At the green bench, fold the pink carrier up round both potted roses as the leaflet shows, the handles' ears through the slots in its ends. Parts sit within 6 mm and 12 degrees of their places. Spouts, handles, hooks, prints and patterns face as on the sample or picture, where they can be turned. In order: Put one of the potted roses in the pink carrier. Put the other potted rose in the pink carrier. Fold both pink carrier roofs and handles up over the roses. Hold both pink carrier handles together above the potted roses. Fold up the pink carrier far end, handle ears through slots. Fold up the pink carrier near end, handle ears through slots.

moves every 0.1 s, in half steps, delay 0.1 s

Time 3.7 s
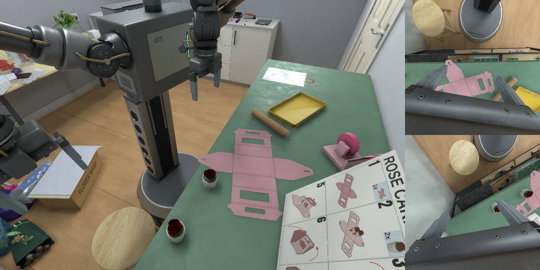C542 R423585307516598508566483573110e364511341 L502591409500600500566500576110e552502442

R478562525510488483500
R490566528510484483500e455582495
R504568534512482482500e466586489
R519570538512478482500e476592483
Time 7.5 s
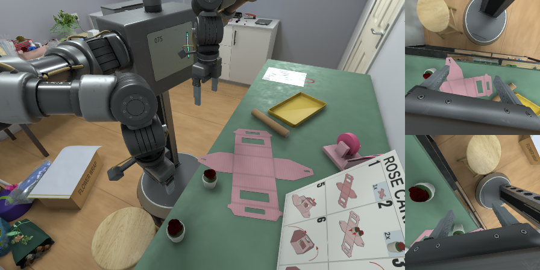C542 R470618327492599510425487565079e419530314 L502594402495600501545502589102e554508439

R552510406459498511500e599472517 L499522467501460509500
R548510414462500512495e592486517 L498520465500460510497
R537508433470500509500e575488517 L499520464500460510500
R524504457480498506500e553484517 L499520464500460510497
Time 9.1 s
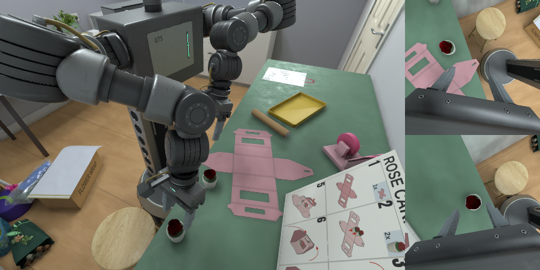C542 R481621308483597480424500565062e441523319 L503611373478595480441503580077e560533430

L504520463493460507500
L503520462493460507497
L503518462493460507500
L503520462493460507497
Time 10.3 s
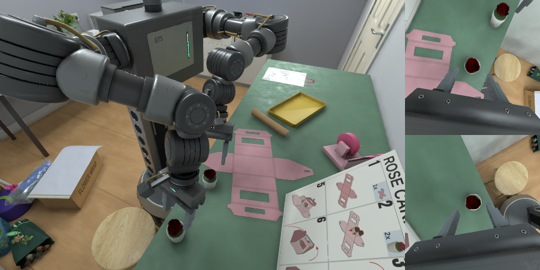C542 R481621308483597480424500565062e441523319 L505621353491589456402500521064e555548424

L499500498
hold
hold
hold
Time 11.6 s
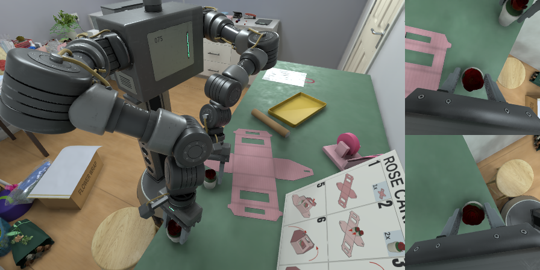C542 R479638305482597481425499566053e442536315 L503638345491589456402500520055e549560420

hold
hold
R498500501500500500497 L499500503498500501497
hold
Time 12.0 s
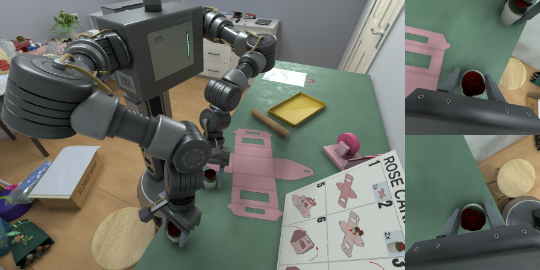C542 R478639304483597481425500566053e442536315 L503639344491589456402500520055e548560420

L500500500
R501500502500500500497 L500498500500500500497
hold
R500500500500500500497 L500500500500500500497
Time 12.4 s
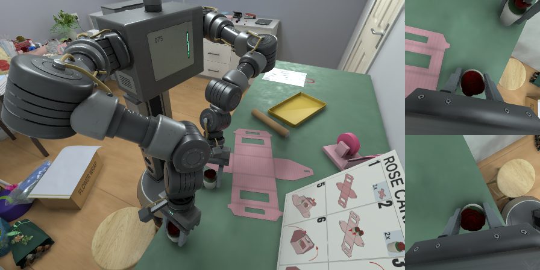C542 R478639305483597481425500566048e442536315 L503639344491589455402500520048e549560420

hold
hold
L500500500499500498497
hold
hold
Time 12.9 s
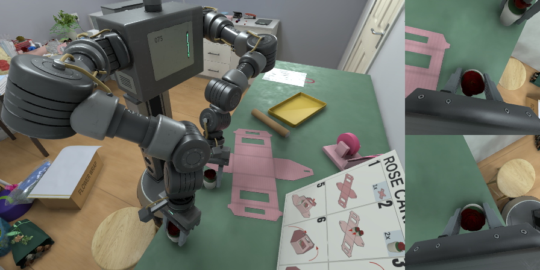C542 R478639304483597481425500566048e442536315 L503639344491589455402500520048e549560420

R500484500 L501484502
R503468501500498500500e496476505 L506466501500496500500
R517454503500488500500e502462511 L525452507500488500500
R529452507500478500500 L547456519503476501500
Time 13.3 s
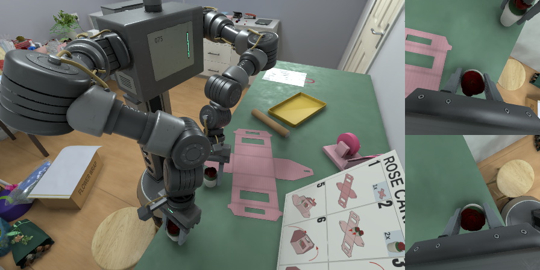C542 R479635304483597480423500564048e441533316 L505634345493589455401500516048e550557420

R543464509500468500500 L569470526501466502500
R548484510500464500500 L580490528500460500500
R552498508500460500500 L585502529500458500500
R551500506500460500500e526506506 L585504529500458500500
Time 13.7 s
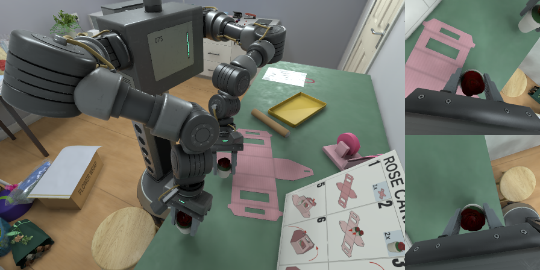C542 R488630306488597477410500544048e446529318 L519630350504589455400500491048e557555425

R550500509500460500500e521514502 L585502531500458500500
R550498512499460498500 L585502531502458499500
R550498512499460498500 L585502531502458499500
R552498508499460498500 L585502531500456500500e524490517
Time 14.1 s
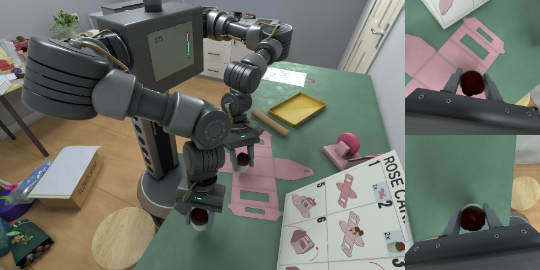C542 R498630308495597474402500518048e450531319 L536631356517589458407500463048e563555430

R552500508500460500500e521508505 L582502531500458500500e520476518
R551500511500460500500e517518503 L578500529500460500500e517472515
R550500512500460500500 L560502524500470500500e512484511
R551496511500460500500 L541498518500478500500e506484505
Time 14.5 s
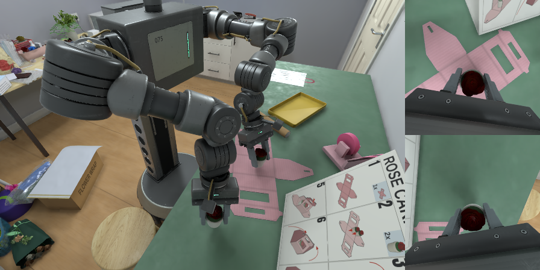C542 R508630310502597474400500490048e454533320 L551631362527589463420499440048e567551433

R551496511500460500500e518510505 L522500511e498482501
R550498512500460500500e513522501 L509500503502496499500e496482498
R548500510501460497500 L503498501e496490498
R548500510501460497500 Le496492498
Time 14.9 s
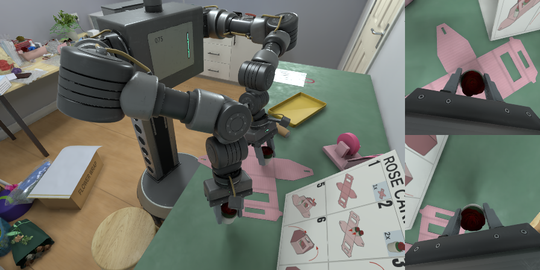C542 R518630312509597476407500463048e458536321 L554631363529589465423500436048e567548433

R548500510500460500500
R550496512500462500500
R541496510500470500500
R527500508500478500500
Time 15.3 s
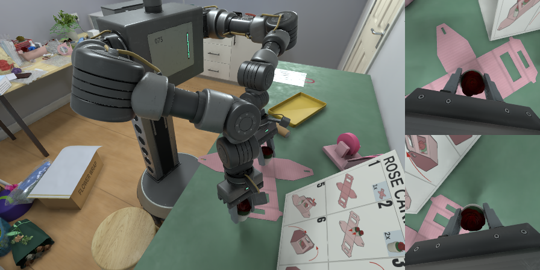C542 R527630314515597479419500441048e462536323 L554631363529589466423500436048e567547433

R515500504500486500500
hold
R501498502
hold
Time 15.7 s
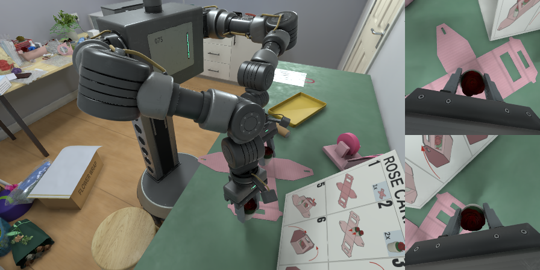C542 R529630315516597480423500436048e463536324 L554631363529589466423500436048e567547433

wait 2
L498510501
L499522503
L498530504
L499528503
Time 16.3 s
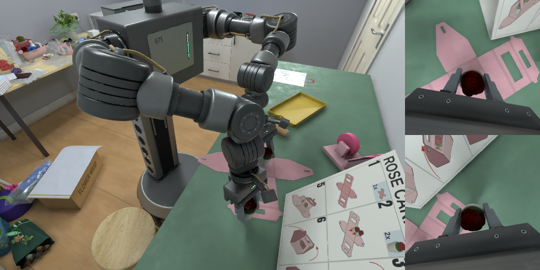C542 R529630315516597480423500436048e463536324 L554634363529589466423501436048e567550433

L499524503
L499518503
L499510503
L498504501500500500520
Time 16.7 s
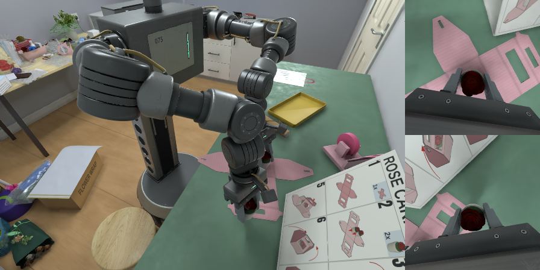C542 R529630315516597480423500436048e463536324 L554638363529589465423500436048e567552433

hold
hold
L500502500
hold
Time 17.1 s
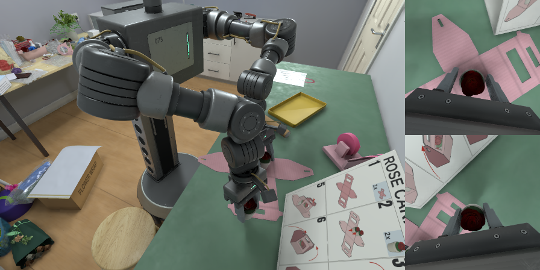C542 R529630315516597480423500436048e463536324 L554639363529589466423500436068e567553433

hold
L495484506
R501498502 L489468512
R503498515 L483444521e503450508
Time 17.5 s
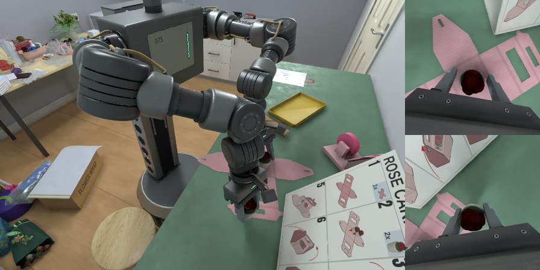C542 R530630315516597480423500436048e463536324 L553636365529589466423500436068e567551433

R505496533 L477428530498498501500e496420508
R510494556 L476422543501494502500e491402511
R513490579 L481434557505488507500e492410517
R518488597 L494460572510478510500e499426523
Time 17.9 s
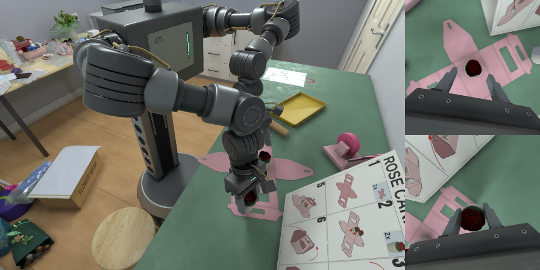C542 R531629324516597480423500436048e466535326 L549622372529590467426500433068e566534435

R519490606 L507488585512470514500e509452528
R522490609 L513504593514466517500e523476533
R520488607 L513508593514464517500e527480535
R522488609 L512506591512462518500e527476540
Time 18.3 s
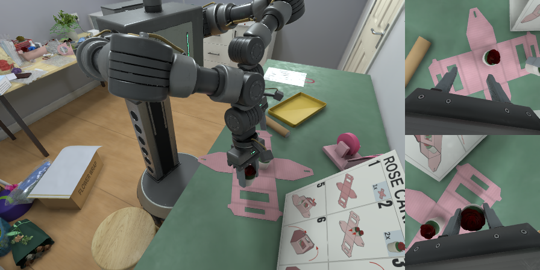C542 R535627346516597480423500436048e476532333 L551621389525595480442499419068e570527442

R518492604 L511506590511464516500e531482544
R517506595500498500500 L509506591511464519500e539494553
R514520580 L511506590511464519500
R510530549 L511506587508464519500
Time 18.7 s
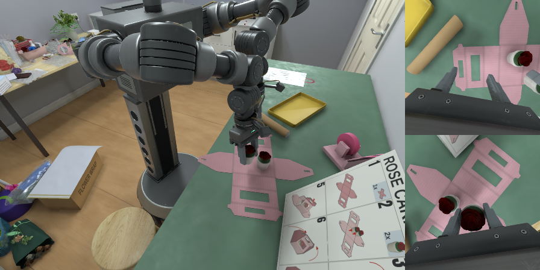C542 R538628364516597480423500436048e486533343 L552622407517598492464499407068e577525452

R503530522 L510506581507466517500
R499522503 L505504564505474514500
L502502542504484509500
R500502500 L500500522503492505500
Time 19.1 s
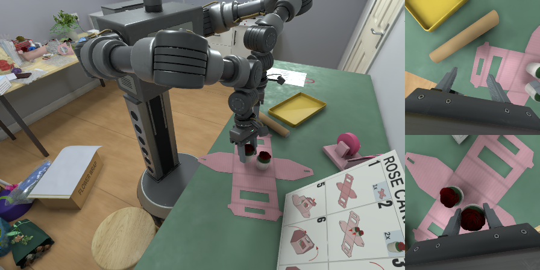C542 R539632367516597480423500436048e489536345 L554623420508600497482499402068e584527463

L501500509502496503500
R500500500
L500500500
hold
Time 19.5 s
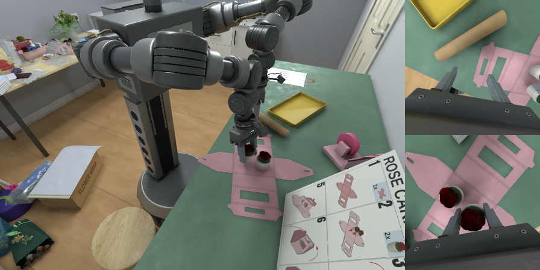C542 R539632367516597480423500436048e489536345 L554623421507600498484500401068e585527464

hold
R500510500
R500520500
R498528501
R499526498
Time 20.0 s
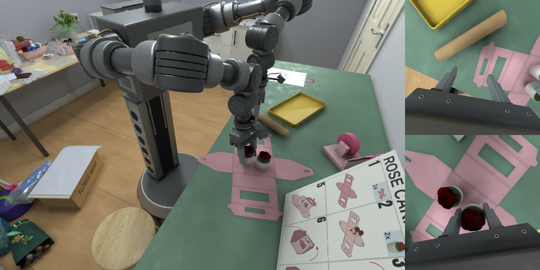C542 R539636367516597480423500436048e489539345 L554623421507600498483500401068e585527464

R499524498
R499518498499500498500
hold
R498504501500500500520
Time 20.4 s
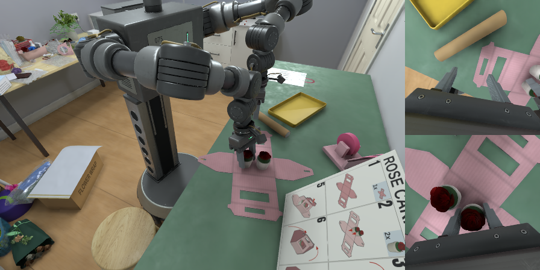C542 R539639367517596480423500436048e490541344 L554623421507600498483500401068e585527464

hold
hold
hold
hold
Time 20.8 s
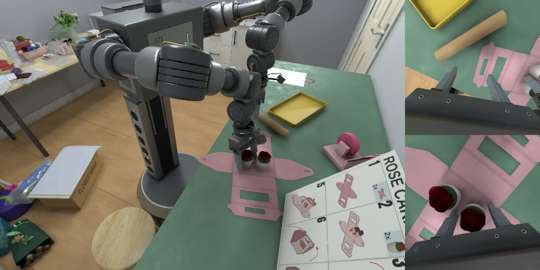C542 R538640367517597480423500436068e490542344 L554623421507600498483500401068e585527464

hold
R498482504 L498506489
R496462508e495466503 L496512476
R490436514e492448506 L493520461
R485422513e485440503 L490524454
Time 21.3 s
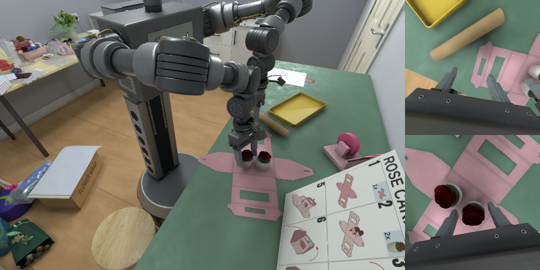C542 R538633368517597480423500436068e489536345 L553625417507600499483500401068e583529460

R487428492501490502500e469444487 L491522455
R491450462503478505500 L492518467
R497480432507468507500 L496508481
R501502414508462509500 L499504491
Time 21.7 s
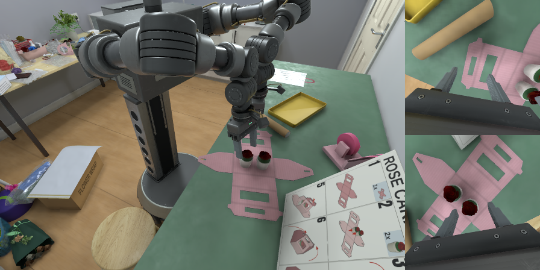C542 R536622360516598486435500424068e481528340 L552629410507600499483500401068e581532454

R503516406507460510500
R504518407506460508500
R504518407506460508500
R503516406504458509500 L501500502502500499500
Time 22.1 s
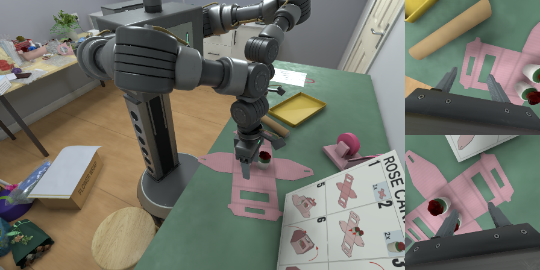C542 R537626344514599493454500411068e474532332 L552629410507600498483500401068e581532454

R502516408504460509500 L500500500
R503514416504462509500
R501512434503472508500
R502506457501480504500
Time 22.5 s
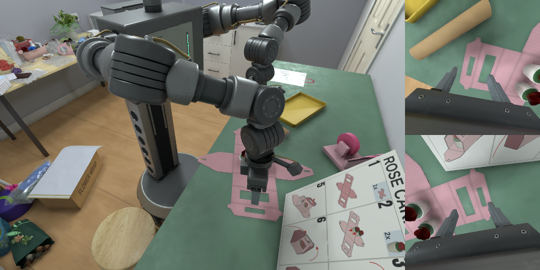C542 R537629326508600499479501402068e474535332 L552629410507600499483500401068e580532453

R501502477499490503500
hold
R499500498500498500500
hold
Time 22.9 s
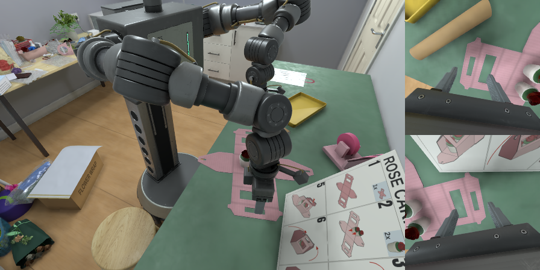C542 R538629325507600499483501402068e475535332 L552629410507600499483500401068e580532453

hold
R500500500
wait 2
R500512500 L500512500
R500526500 L500524500
R500544500498500501500 L500544500
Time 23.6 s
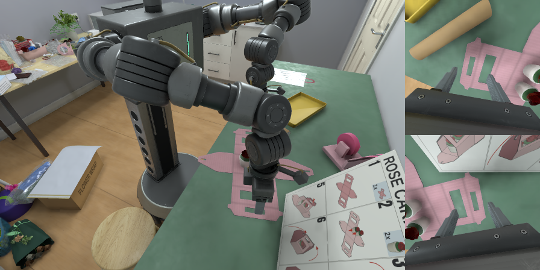C542 R537630325507600499483501401068e475537332 L552630410507600499483500401068e580534453

R500554500e507542495 L500552500498502501500
R500550500 L500550500
R499538498500500500496 L503538501499500498496
R500526500 L500526500
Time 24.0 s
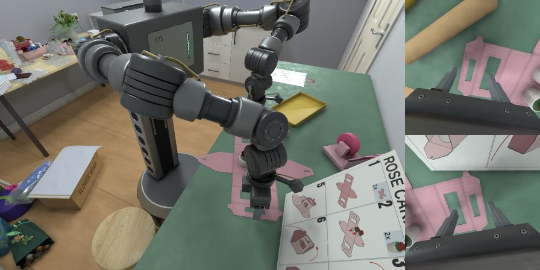C542 R538640324507600499483500402068e477544331 L552640410507600499483500402068e581541451

R498520501 L498520501500500500500
hold
R500506500
hold
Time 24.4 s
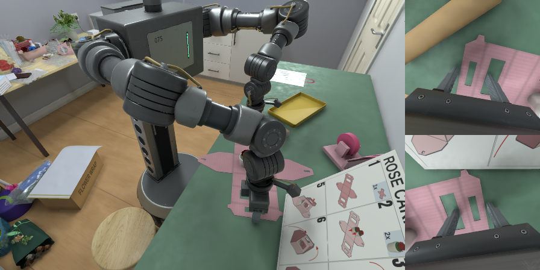C542 R537643324507600499483500401064e477546331 L552643410507600499483500402064e581543451

R500506500500500500496 L500504500500500500496
hold
R499506498498500501496 L502504499498500501496
hold
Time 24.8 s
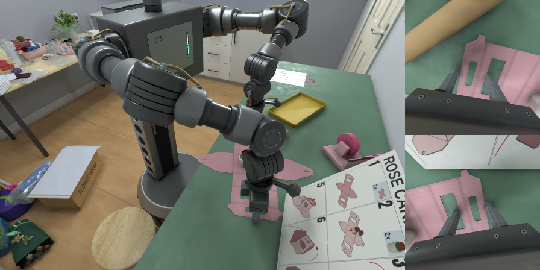C542 R538643325507600499483500401058e477546331 L552643410507600499483500402058e581543451

R499506498498502501496 L502504499500500500496
hold
hold
hold
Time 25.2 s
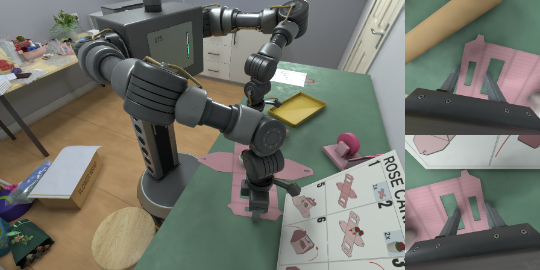C542 R538643325507600499483500401056e477546332 L552643410507600499483500402056e581543451

L502504499500500500496
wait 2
R499500498 L501500497
R499496498 L501494497e496486498
R500488500 L499486496e497482499
R501478504500500500500 L498478494
R501470509 L498474494
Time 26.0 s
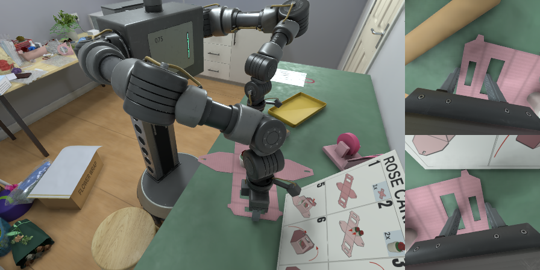C542 R537641324507600498483499402056e477544331 L552641410507600500482501402056e581540451

R502468511 L499470491497500499500
R502466513 L498464487
R504464517 L496462483
R505462521504500499506 L495462482
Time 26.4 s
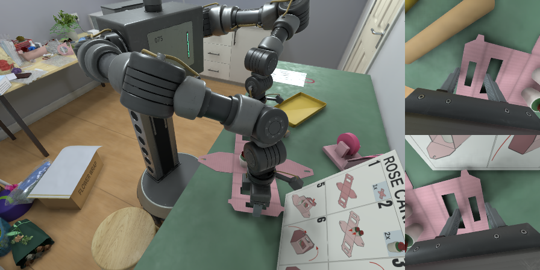C542 R538635326507600497483498402055e476539332 L552635409507600500482501402055e580536451

R504464524 L495462479497500499496
R504466527 L495464475
R505468528502500499506 L495468472497500499496
R505472528502500499506 L495470472
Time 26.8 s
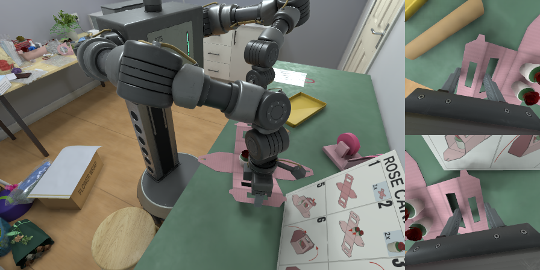C542 R538629330507600498483499402052e476535333 L551629405507600499482500402052e578532450

R505476528500500500506 L495474472498500501496
R505480525500500500506 L495480475
R505484521500500500506 L495484479500500500496
R503490515502500499506 L497490485
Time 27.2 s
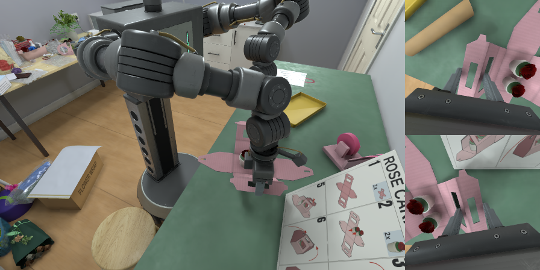C542 R539624334507600498483499402047e476532334 L550624400507600499483500402048e575529448

R502494511502500499506 L499494491499500498496
R501500502500500500500 L501500497
R499506496500500500506 L502506506500500500496
R498512489 L504512512
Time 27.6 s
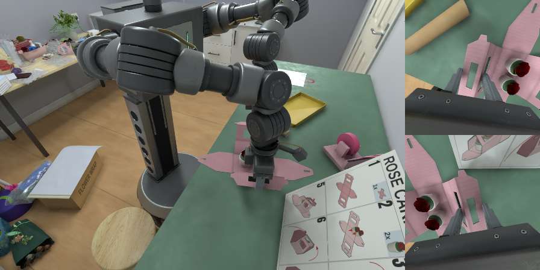C542 R539623336507600499483500402045e476532334 L550623398507600498483499402045e575529447

R497518485 L503518515
R498522482 L503522515
R497524485 L502524513e504510502
R498520489 L502520511
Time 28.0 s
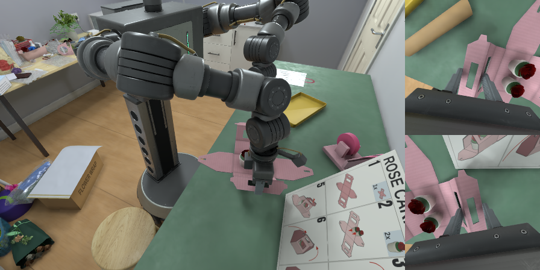C542 R539626333507600500483501402045e476535333 L551626401507600498483499402045e577531448

R498516494 L502516506
hold
R501506497497500499540 L501506502502500499540
R501502497497500499540 L499502503502500499540
